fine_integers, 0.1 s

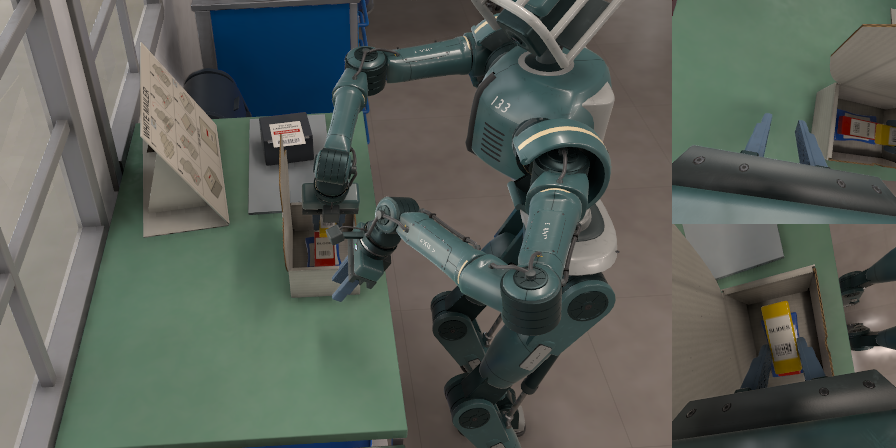R 451 44 948, 7 -34 -94, -100 -2 -7, 36. L 437 250 966, 50 -10 -86, -4 -99 9, 34. Base. Camera 462 1377 2044, -2 -77 -64, -100 5 -3
45145,4363,94798,20646,-20509,4382,3587,43727,25013,96579,29384,-277,7904,3406,0,0,0

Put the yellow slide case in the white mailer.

45829,5999,92201,20287,-20898,4351,3391,43739,25000,96564,29375,-284,7903,3406,-9,21,0
